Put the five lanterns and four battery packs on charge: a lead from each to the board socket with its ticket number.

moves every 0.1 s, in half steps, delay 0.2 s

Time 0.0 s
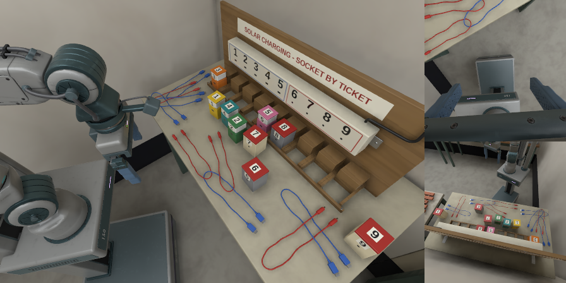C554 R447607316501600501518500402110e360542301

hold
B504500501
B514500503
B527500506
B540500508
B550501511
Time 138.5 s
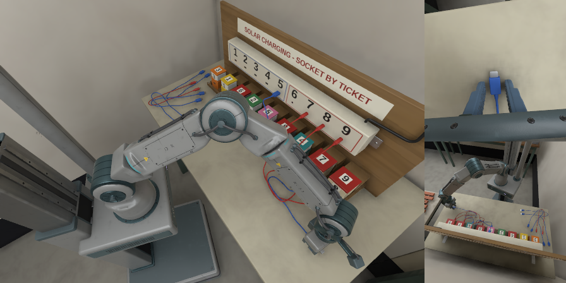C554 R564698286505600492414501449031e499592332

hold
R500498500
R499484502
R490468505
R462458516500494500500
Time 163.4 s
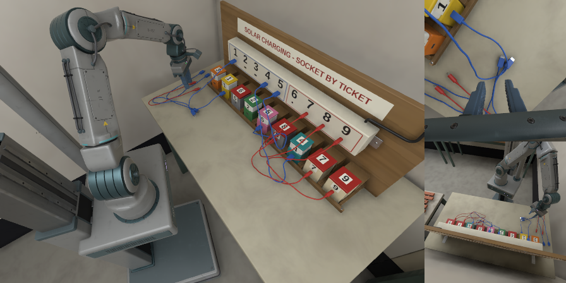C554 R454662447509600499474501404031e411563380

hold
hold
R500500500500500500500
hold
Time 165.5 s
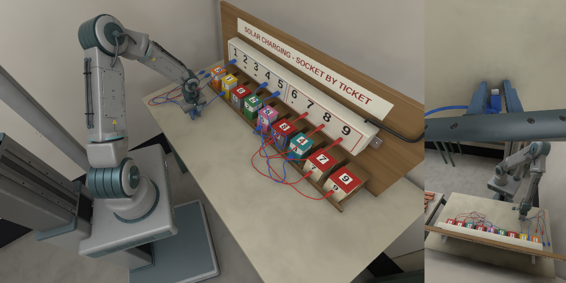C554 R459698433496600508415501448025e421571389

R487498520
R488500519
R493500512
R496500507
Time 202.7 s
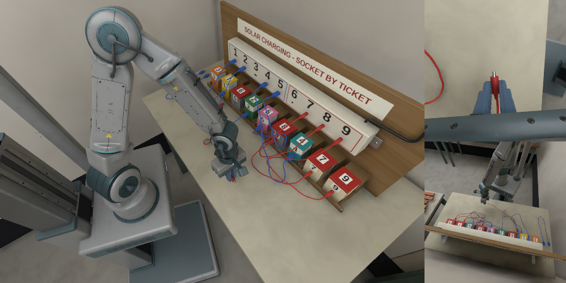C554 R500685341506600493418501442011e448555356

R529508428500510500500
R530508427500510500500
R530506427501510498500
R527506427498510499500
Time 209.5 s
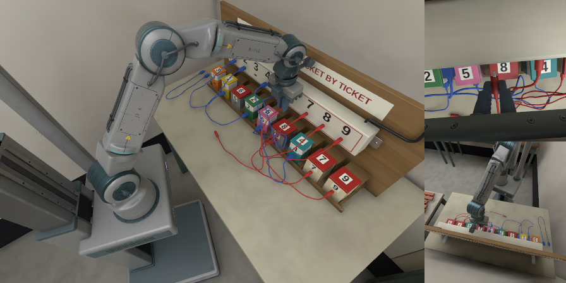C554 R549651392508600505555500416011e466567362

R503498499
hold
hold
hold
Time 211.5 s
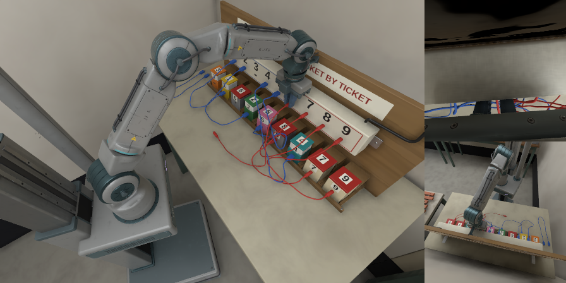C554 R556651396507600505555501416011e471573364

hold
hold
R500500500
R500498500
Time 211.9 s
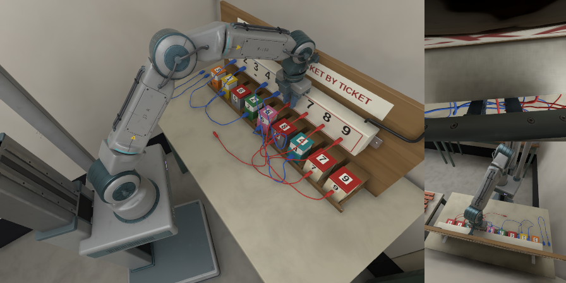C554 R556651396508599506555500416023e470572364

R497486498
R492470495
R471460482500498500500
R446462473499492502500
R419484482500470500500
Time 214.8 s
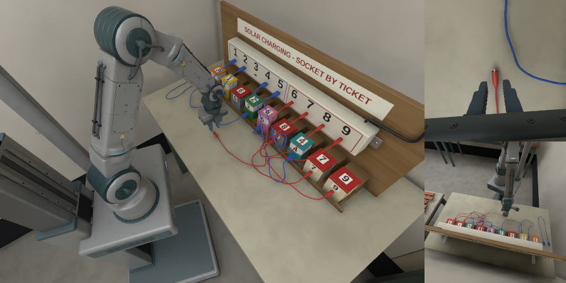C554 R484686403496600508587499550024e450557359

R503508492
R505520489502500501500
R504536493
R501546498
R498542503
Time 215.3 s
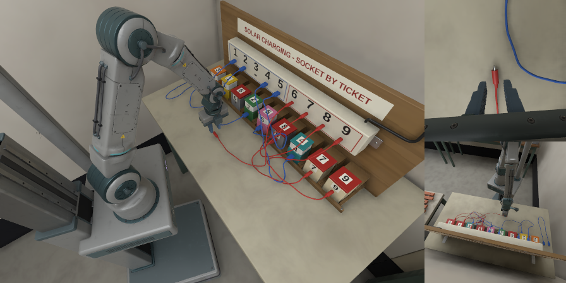C554 R485688401496600508587499550027e452558359

R498532503
R499520502
R499510502500500500473
hold
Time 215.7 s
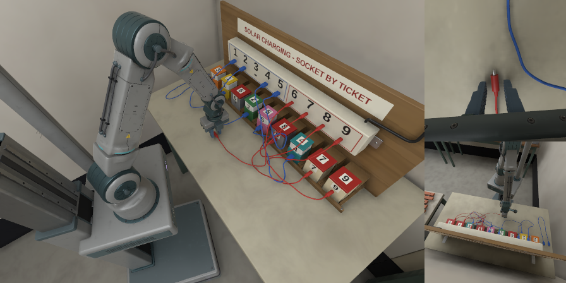C554 R485696402496600509587500550027e457562363

R500500500
hold
R501498498
R501486498
R501468498500504500500
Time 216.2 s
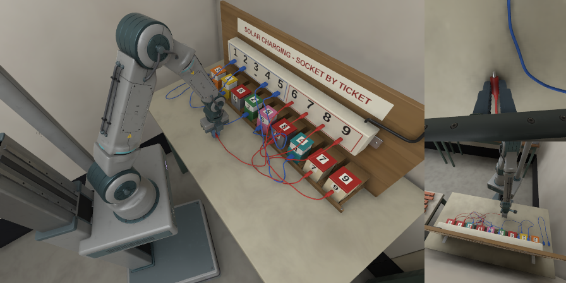C554 R484698402496600509587499550011e457563364

R500446507500522500500
R500432519498542499500
R500432531498556499500
R500440538500564500500
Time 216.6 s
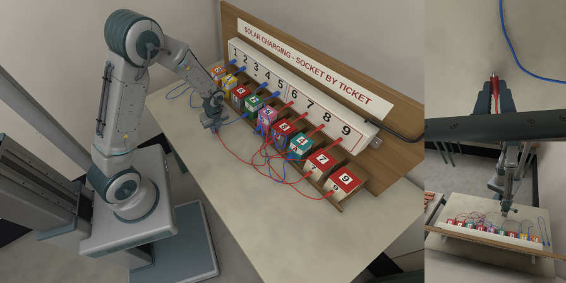C554 R485689403497600509592499540011e453560361

R507460542500568500500e457494520
R512480545500570500500e468508536
R515494552500570500500
R517500551500570500500
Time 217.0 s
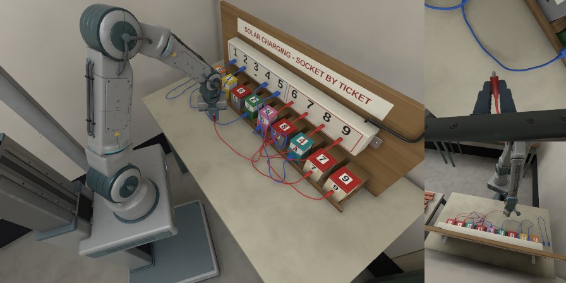C554 R485679410500600509600500500011e442556362

R520504551501570498500
R519508552501568498500
R527526555500566500500
R535542557500560500500
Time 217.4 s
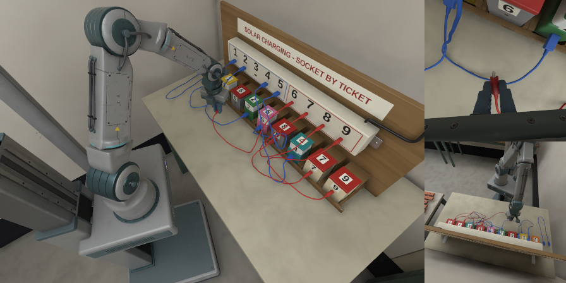C554 R489678421505600508587500451011e438560372

R540544549500544500500
R539532539503526499500
R532518527
R526508519500502500500
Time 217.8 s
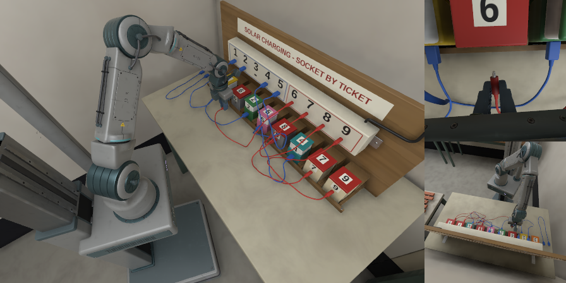C554 R496686433508600505557500418011e439571385

R515500510
R507500504500500500500
hold
hold
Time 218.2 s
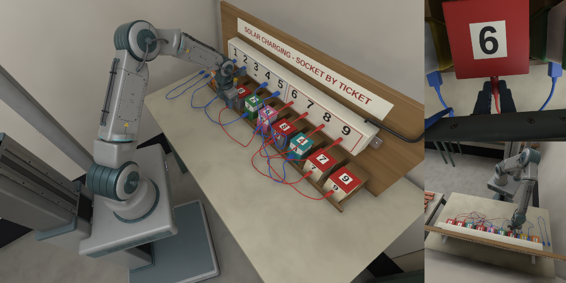C554 R501688437508600505555500417011e442576389

hold
R501498498
R504498500
R510500504
R513500506
R515500510
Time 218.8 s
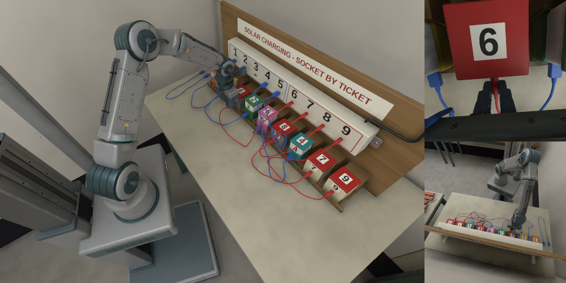C554 R502688437508600506555500417011e442576389

R515500510
R515500510e504512509
R517500511
R517500511
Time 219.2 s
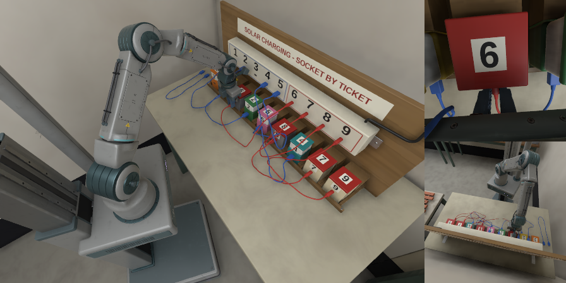C554 R504688438507600505555500417011e444578390

R517502511
hold
hold
R505500503
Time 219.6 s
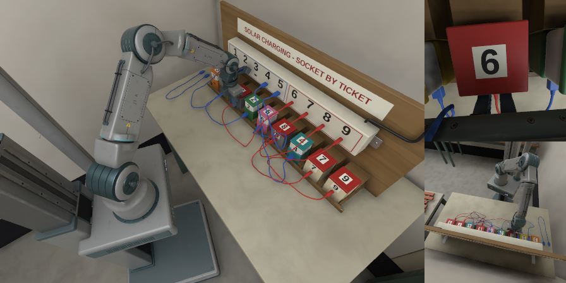C554 R506688439507600505555500417011e445580391

R497498501
hold
R500498500501500498511
hold
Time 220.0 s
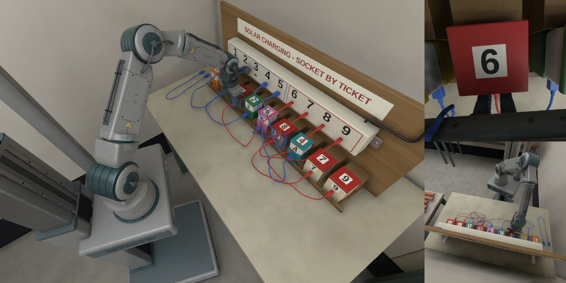C554 R506688439507600505555500417011e444580391

hold
hold
R498498499
R497484498
R492468495
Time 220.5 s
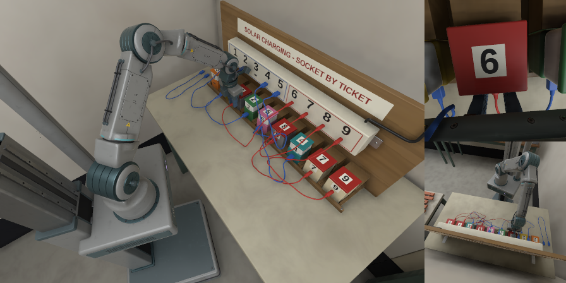C554 R506688439508600506555500417022e444579391

R472450480
R455436469
R464408475
R482384491500500500508
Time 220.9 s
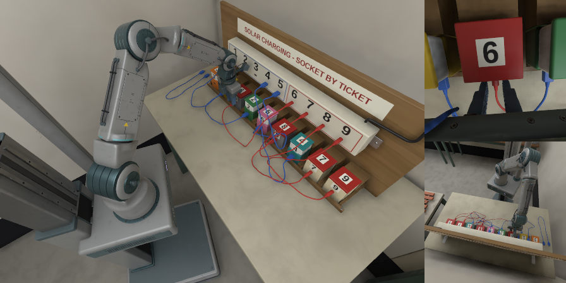C554 R504683439508599506555500417022e441574388

R492374509e470462462
R487380528501498498500
R473408561503496495500
R463440592504496493500
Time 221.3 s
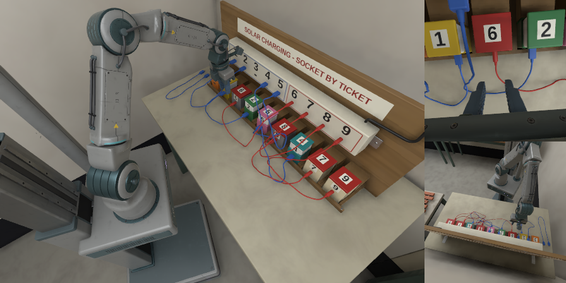C554 R498659435508599506555501417030e434563378

R451474616505494492500
R448494621506494490500
R448500621509494489500
R448500621509494489500e477556559
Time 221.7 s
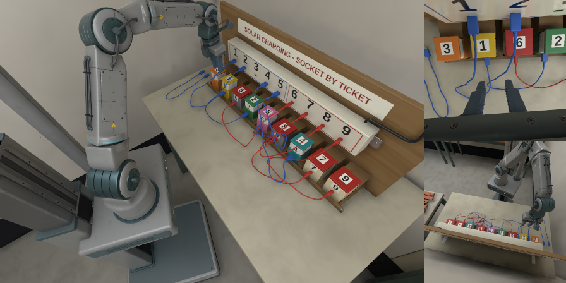C554 R490644453513599510558500419030e429565381

R449500622509494489500e479566563
R448502621508492491500
R449510619508492491500
R453526612508494491500
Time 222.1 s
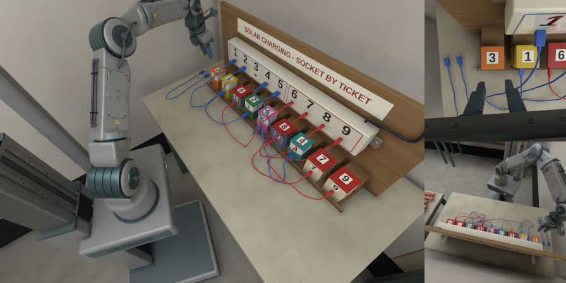C554 R479644479520597516562500421030e425577393

R461560591508496491500
R473594566508496495500
R486616536
R499624513503498499500
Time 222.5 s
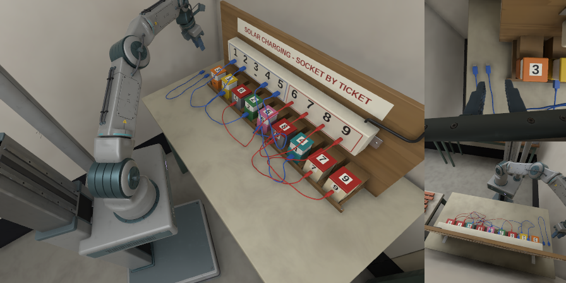C554 R469651502525594521565500424030e425597406

R501622503
R502610501
R503584502
R506552502
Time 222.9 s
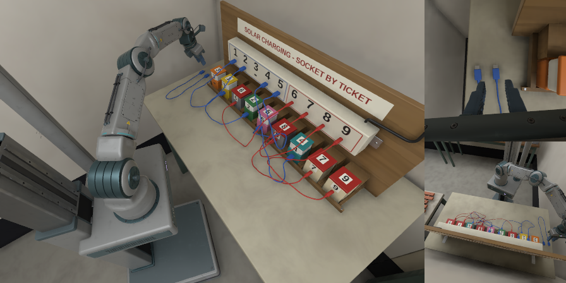C554 R467676507526594523566501425030e424608411

R503522502
hold
hold
hold
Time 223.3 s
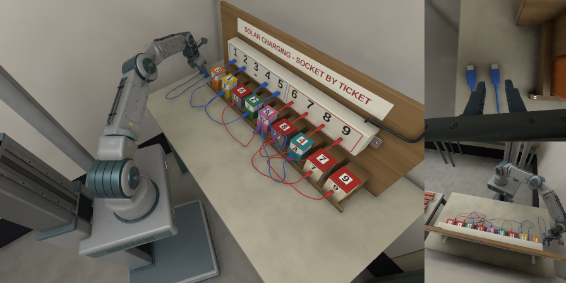C554 R468689507526594523566501425030e425614413

hold
R503514502
R507526504
R510534504500502500500
R508530505
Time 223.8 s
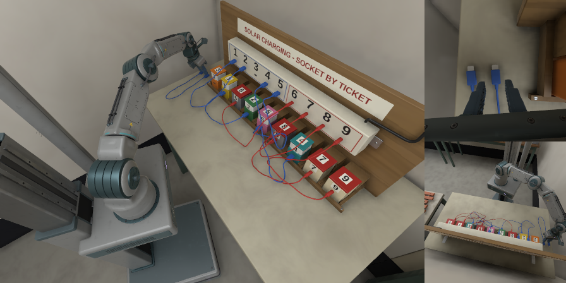C554 R468690508526594524566501425030e425615413

R507522504
R503510502
hold
R500498500
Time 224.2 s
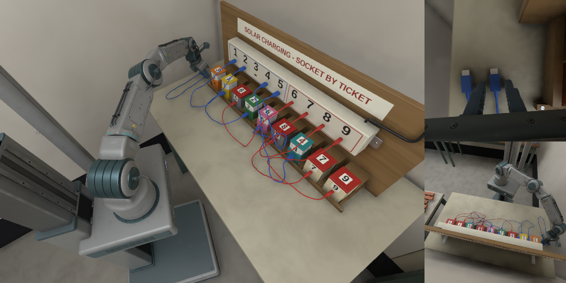C554 R470697509526594523565501424030e427622414

hold
R500500500500500500469
hold
R500500500
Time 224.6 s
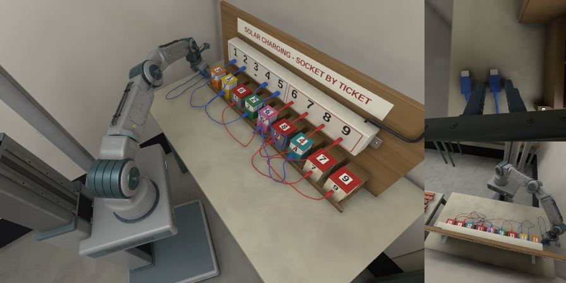C554 R470697509526594523566501424030e427622414

hold
R499492497
R494480494
R482466484e468454494
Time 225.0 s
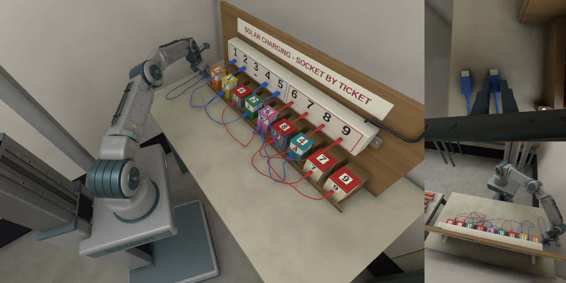C554 R470697509526594523566501424016e427622414

R466462464500502500500
R451464446500504500500
R447472431498506499500
R463482420498508499500
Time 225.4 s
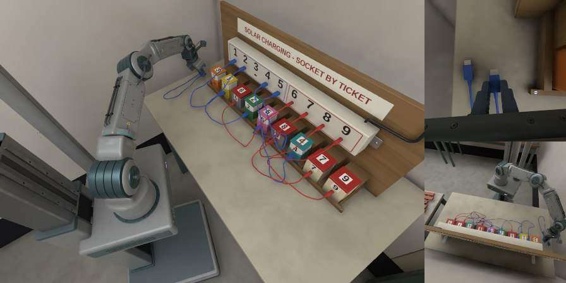C554 R465690504526594524565501424016e421612412

R490488411498510499500
R521492407499510502500
R544498407499510502500
R557502425499510502500
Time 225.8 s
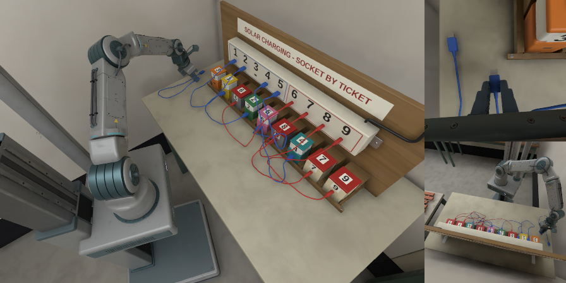C554 R459687487528593522560501420016e409593404

R556502453
R546502479498504499500
R535502501
R522502509
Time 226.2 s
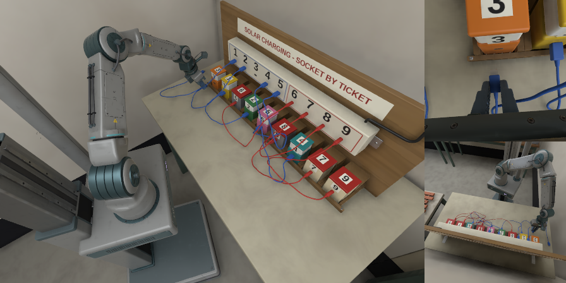C554 R469687474528594520556501417016e413584399

R512502507
R503500502
hold
hold
